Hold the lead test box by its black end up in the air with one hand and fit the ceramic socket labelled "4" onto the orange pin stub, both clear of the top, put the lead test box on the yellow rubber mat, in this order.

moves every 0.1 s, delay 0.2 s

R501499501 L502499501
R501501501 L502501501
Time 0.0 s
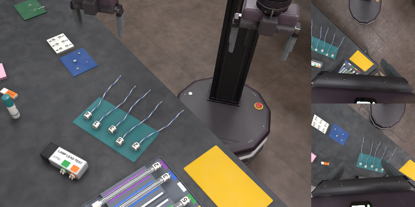C550 R459649439500600500597500475110e466560512 L558632397500600500597500475110e625554435

R502505501e501506496 L501506501e497508499
R502511501e501513497 L501512501e497514500
R501516501e501518497 L502517501e497519500
R501520501e500520497 L502521501e498522499
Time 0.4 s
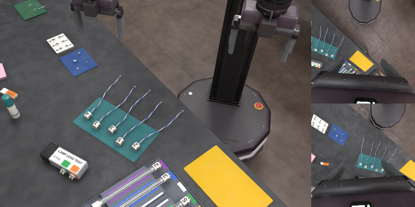C550 R459651439500600500597500475110e466561512 L558635397500600500597500475110e625555435

R501524501e499522496 L501525501e498524497
R501522501e500521496 L501522501e497522498
R501519501e501519497 L502519501e497521500
R502518501e501519497 L502518502e498521500
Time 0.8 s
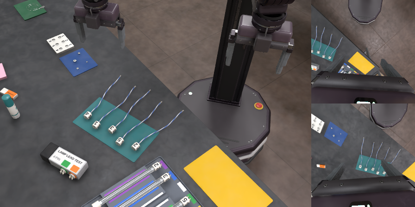C550 R459662439500600500597500475110e466573512 L558646397500600500597500475110e625567434

R502518501e500520497 L502519502e497521499
R501519501e500520496 L501520501e497521499
R501518501e501519497 L501519500e497520500
R501518501e501519497 L501518501e497521500
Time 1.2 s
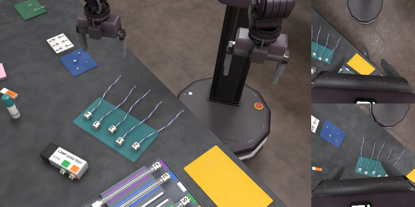C550 R459670439500600500597500475110e466579512 L558653398500600500597500475110e625573434

R501518501e501520497 L501518501e497521500
R501519501e500520497 L502520501e497521500
R501519501e501520497 L502519501e497521500
R501519501e501520497 L501519501e497522500
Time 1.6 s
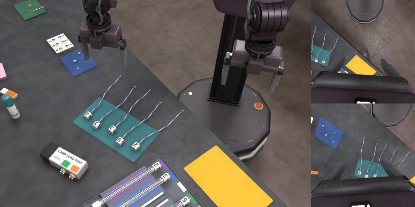C550 R459680439500600500597500475110e466590512 L558664397500600500597500475110e625584434

R502519501e501520497 L501519501e497522500
R502518501e501520497 L501519501e497521500
R501514501e501518497 L502515501e497519501
R501508501e502513498 L502509501e497514502
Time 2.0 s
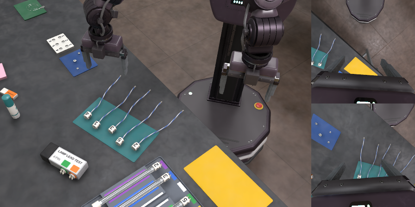C550 R460689439500600500597500475110e466599512 L558672397500600500597500475110e625593434

R501503501 L501503501
hold
hold
hold
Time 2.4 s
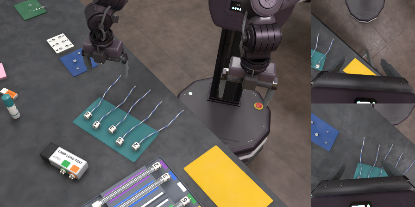C550 R459691439500600500597500475110e466603512 L558675397500600500597500475110e624597435

hold
R501499502496502501460
R502499503492504503460
R502500506486506504460
R501500506481508505500
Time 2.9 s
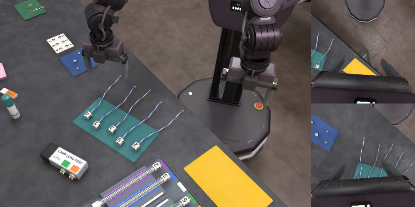C550 R459691439499600496596500473110e464605517 L558675397500600500597500475110e624597435

R502499504482507504462e483546539
R502499502487505503500e488541524
R501499501491504503500
R501499501491504503500e499518516
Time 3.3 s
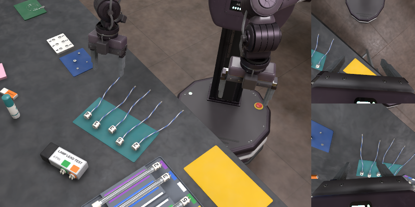C550 R460691441492596474593498464073e459619532 L558675398500600500597500475110e624597435

R501499501490504502500
R499498501486506502500
R497498500481508502500
R494498495478510500500
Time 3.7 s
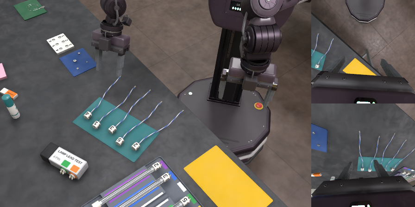C550 R460691440486591461591496459064e458628541 L558675397500600500597500475110e624597435

R490497488476511499500
R484498479477512497500
R479498471480513494500
R475499465484512493500
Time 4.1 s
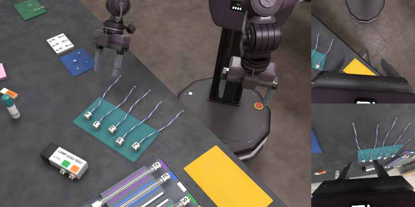C550 R456690436476571434583480448064e466621555 L558675398500600500597500475110e624597435

R473499461488512492500
R473500459493511491500
R475500458496511491500
R475501457498512490500
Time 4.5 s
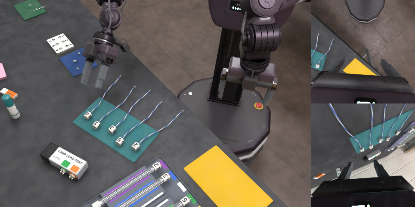C550 R444690420470559425569459440064e458633545 L558675397500600500597500475110e624597435

R475501457500512489500
R477502457502513489500
R480503457504515488500
R484503457505516486500e512524425
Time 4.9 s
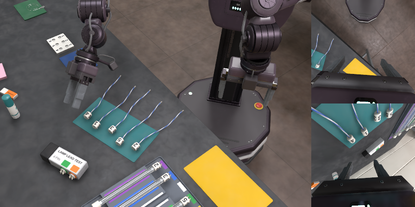C550 R432691401467562429549448430064e453654522 L558675397500600500597500475110e624597435

R488503459506518486500
R494502465507520487500
R501503471507521486500
R508502478507522487500
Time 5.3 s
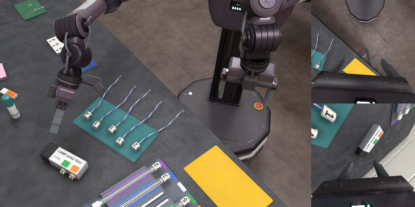C550 R424693382465575444518446417064e460660490 L558675397500600500597500475110e625597435

R514503485507522488500
R519503491507523489500
R522502496507523490500
R521501499506518493500e533477472
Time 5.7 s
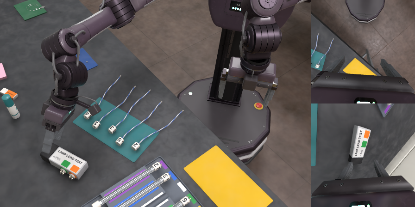C550 R426694373465585461484454413064e471653471 L558675397500600500597500475110e625597435

R516501501504512496500e521488484
R509501503502506498500e511494492
R504500503500502499500e505497497
Re502500498
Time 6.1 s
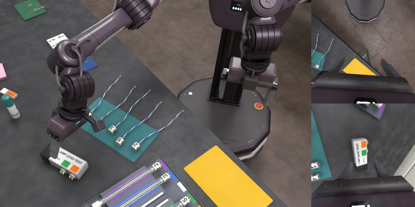C550 R435696371468592479454465418064e484642458 L558675397500600500597500475110e624597435

R502498502500500500500
R502498502
hold
hold
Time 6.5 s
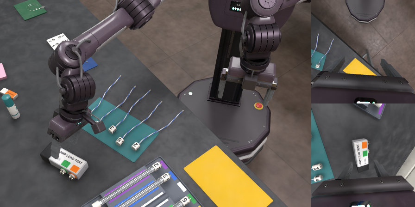C550 R434696371468593479453466418064e484642458 L558675397500600500597500475110e624597435

hold
hold
R503498505
R504498505
hold
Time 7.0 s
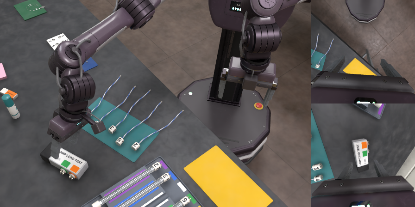C550 R435696371468593479453466418064e484642458 L558675397500600500597500475110e624597435

hold
R501502502e500505500
R500507501e500508500
R498515501e500512500
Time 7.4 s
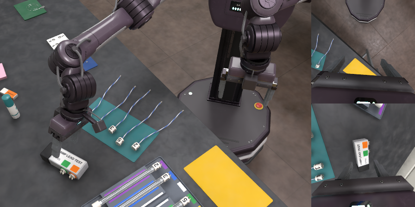C550 R435696371468593479453466418064e483644459 L558675397500600500597500475110e624597435

R496520499e501515500
R496521499e501514499
R497518499500501501460e503513499
R499510500499501501460e502510500
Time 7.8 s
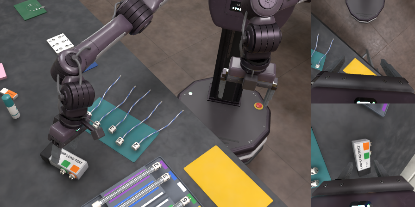C550 R433703371468593480453466418064e483648459 L558675397500600500597500475110e624597435

R501505501499500500460e502506500
Re502504500
R502500503500500500460
R502501502500500500490
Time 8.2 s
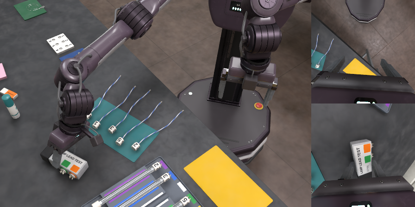C550 R432707370468592479453466419052e483653460 L558675397500600500597500475110e624597435

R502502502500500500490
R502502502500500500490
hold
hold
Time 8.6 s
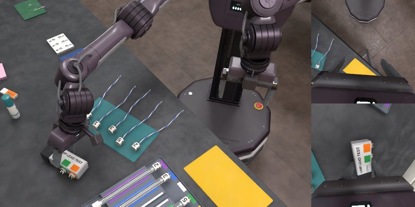C550 R432707370468592479453466419051e483653460 L558675397500600500597500475110e624597435

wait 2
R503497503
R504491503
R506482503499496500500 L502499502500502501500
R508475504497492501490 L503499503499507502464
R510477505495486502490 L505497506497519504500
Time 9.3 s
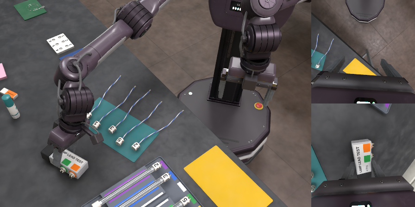C550 R432705370468593479454466418049e482652460 L558675397500600500597500474110e625597435

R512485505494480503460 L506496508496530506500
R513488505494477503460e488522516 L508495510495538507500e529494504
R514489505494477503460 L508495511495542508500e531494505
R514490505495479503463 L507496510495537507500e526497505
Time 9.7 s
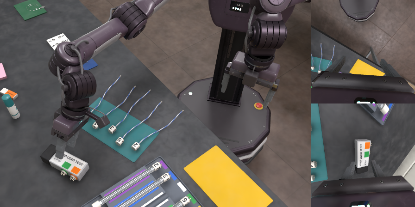C550 R436697371470590467472459413046e477658465 L559674399494600497586504449100e632595435

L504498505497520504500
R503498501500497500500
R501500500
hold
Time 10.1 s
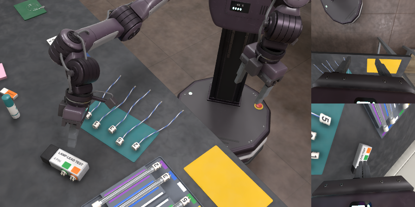C550 R440693373478586454498453412000e474664471 L562673403483598497550506414074e643593437

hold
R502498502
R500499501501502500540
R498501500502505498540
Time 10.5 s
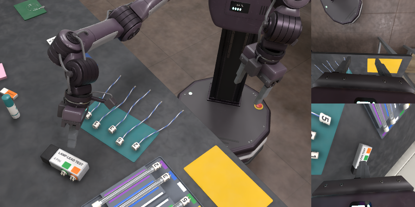C550 R440694372478586454498453412000e474664471 L562673402483599497550506414074e643593437

R496504499503510496540
R492507498506516494540
R491508497508519493540
R490508497508521493540
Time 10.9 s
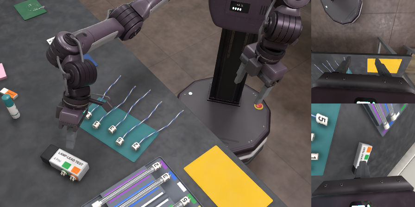C550 R438695372477588459489456411000e475661468 L562673402483599497551506414074e643593437

R491507498507518494537e519471483
R495504501505512496500e513483489
R499502503503507498500e508492494
R501500502
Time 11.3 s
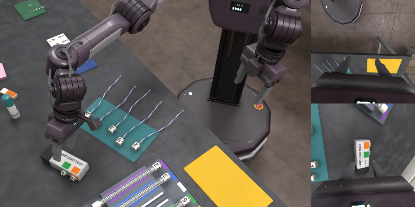C550 R433699370479595476460469414058e482647460 L562673402483599497551506414074e643593437

hold
hold
hold
hold
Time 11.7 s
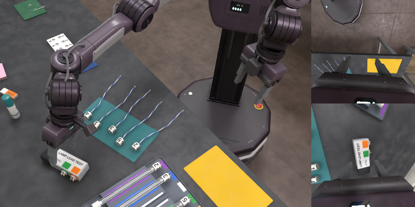C550 R433700370479596480454472416066e484645458 L562673402483599497551506414074e643593437

R502502503
R501506502
R500512501e501512499
R500516500e501517499
R501515504502501501500e503516499
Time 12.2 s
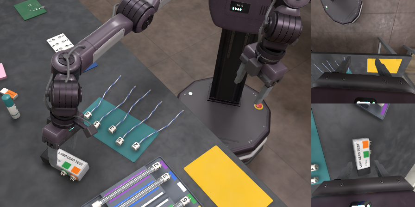C550 R432702370479596480454472416066e484646458 L562673403483599497551506414074e643593437

R504510508504501501500e503513499
R508505512506501502500e504513499
R510502516508501502460e503514500
R509501515507501501460
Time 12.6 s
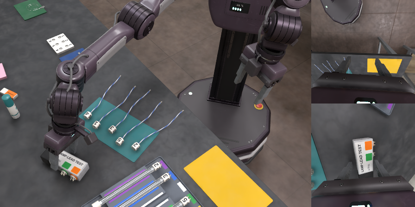C550 R432708370478596483453475415066e484652458 L562673402483599497551506414074e643593437

R506500511504500501460
R504499506502500500500
hold
R503499503500500500460
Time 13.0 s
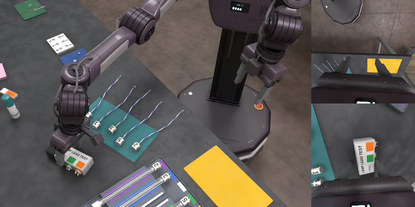C550 R435709375476597492453482414066e485658459 L562673402483599497551506414074e643593437

R502499503500500501490
R502499502500500500490
R502499502500500500490
hold
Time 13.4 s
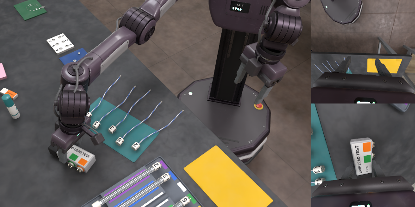C550 R435709375476597493452483414050e485657459 L562673402483599497551506414074e643593437

hold
R503494502
R503488502
R504479501497497501500
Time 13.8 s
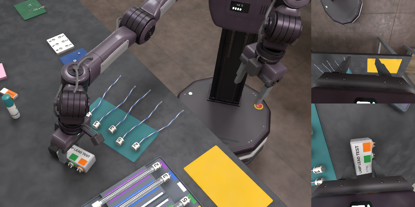C550 R435709375477597494452483414050e485657459 L562673402483599497551506414074e643593437

R504473499495494502500
R503477496491489504500
R502483493488485505500
R501486492487483506500
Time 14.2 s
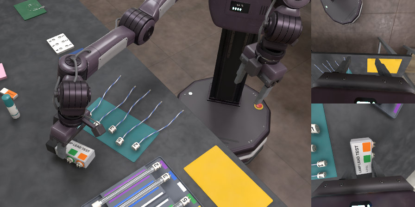C550 R436700374475596486459477412049e484658460 L562673402483599497551506414074e643593437

R502485491486481507500
R504485492486481508500 L501500501500501500500
R505485493487481508500 L502499501499503501500
R507485493489480508500 L505497502497510503500
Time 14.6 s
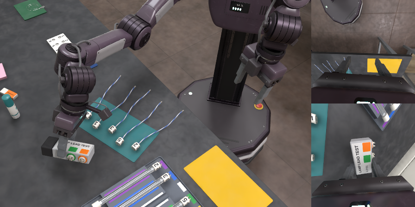C550 R436694370472587460487455411049e481668465 L562673402483599497550506414074e643593437

R508484494490480509500e489507515 L507494503495519506500
R510483497490479509500 L510491503492529509500
R513484499491478509500 L512489504489536512500
R515484500492478508500 L512489505488538512500e538506510
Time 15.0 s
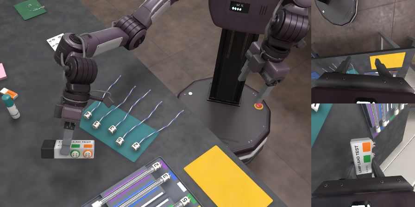C550 R439687366478574436525441423049e476675474 L564671403474596496523502403074e653594439

R518484502493477508500 L511489504486539511500e533506511
R520485504495477508500 L509489504483539511500e529508510
R522485506496477507500 L507490503482538511500e528514506
R526485508497476507500e494491500 L506490502481538511500e524518502
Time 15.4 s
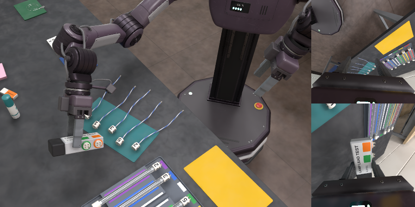C550 R445682366492566425553439441049e474677478 L568666404456590497473484405074e666596442

R529486511499475507500e490484502 L505491501480538510500
R531487513500476506500e489481503 L502492501478537509500e514514499
R532488514500476506500e486476505 L499492500477536509500e510514496
R533489516501476506500e483469509 L498493499477536509500e504508497
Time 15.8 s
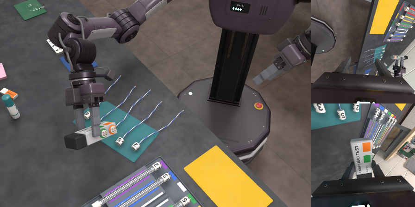C550 R457676370513563424577445468049e471674479 L570662405442581502432452444074e677602445

R534489518502476506500e483465510 L496493498477536509500e499502497
R537491519503476506500e486463508 L492495498476536509500e495504492
R538492520503477507500e491463504 L489496496476535509500e490504488
R538492520503477508500e495464501 L487496494476535509500
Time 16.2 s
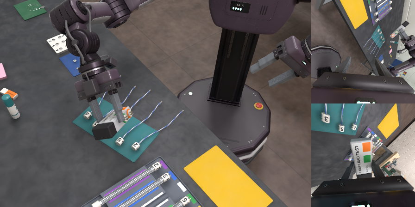C550 R472672376534567434588453498049e464662484 L568660404433574509426433506074e680606444

R539493520504477508500e499463496 L485496494476535509500
R539494521504478509500e503464494 L482498493477535509500e486495491
R540495521504479510500e506464492 L479499492477535510500e468496484
R539496520505480511500e511463488 L477499490478536510500
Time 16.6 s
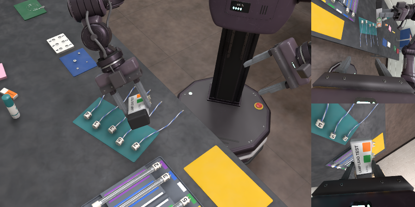C550 R489669384546575453589463528049e461646486 L561658401431570520456438564074e674605440

R538497519506480512500e516460485 L475499490478536511500
R538498519506481513500e521458483 L473501489479536513500
R538498518507481513500e526459483 L471501488480536514500
R537499518508482513500e532460481 L470501488482536515500
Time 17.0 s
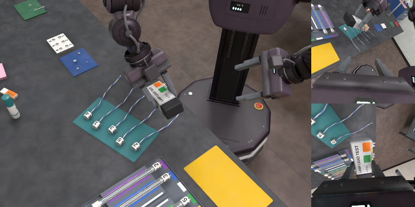C550 R507669392543586474582475552049e464630482 L550658397435568535510462592074e658602433

R533499517507483512500e535463482 L471501489483533515500
R524498513506488509500e531472486 L479501492488524511500
R516498509504493506500e523483489 L487500496492515507500
R508498505501496503500e512493493 L495500499496507504500
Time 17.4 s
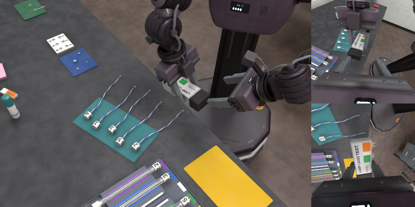C550 R521669399531595494569482570049e477612476 L537659391443565550561493579074e637609425

Re506497496
R501499501500500500500
hold
L501499501
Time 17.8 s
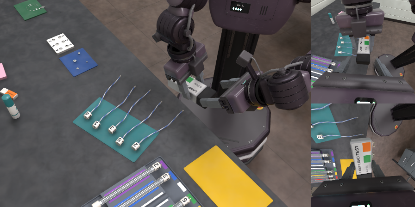C550 R524668401527596497566483573049e482607474 L534660390445565552569500572074e630613424

hold
R500499500 L501498502
hold
L502498502
hold
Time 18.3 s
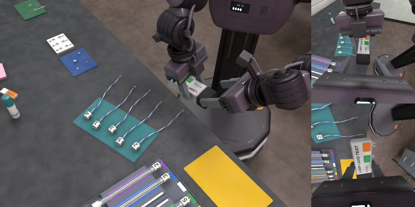C550 R524668400527596498566483573049e482607473 L534659390445565552569500573074e631612424

R501499501
hold
L500501502
L498504503501500499500
L496509506502500498500
